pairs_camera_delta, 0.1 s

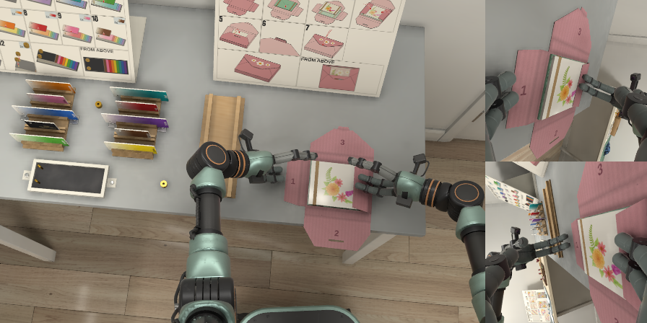R 265 25 1284, -85 -26 45, 33 41 85, 100, tips 0 -60 145, 12 57 147, -12 58 147. L 117 9 1295, 81 2 59, 56 -35 -75, 101, tips 0 60 145, 12 -59 147, -12 -59 147. Base. Camera 1308, 0 -30 -95

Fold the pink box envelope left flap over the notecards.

R: position x=+1 y=+1 z=+2 rotation rx=+0.0 ry=-0.1 rz=+0.0 grip=+4 thumb thumb_x=+0 thumb_y=+0 thumb_z=+0 index index_x=+0 index_y=+4 index_z=-1 middle middle_x=+0 middle_y=+5 middle_z=-1 | L: position x=-1 y=+3 z=+10 rotation rx=+0.1 ry=-0.4 rz=+0.1 grip=+1 thumb thumb_x=+0 thumb_y=-1 thumb_z=+0 index index_x=+0 index_y=+0 index_z=+0 middle middle_x=+0 middle_y=+0 middle_z=+0 | base forward=+0 left=+0 turn_left=+0.0
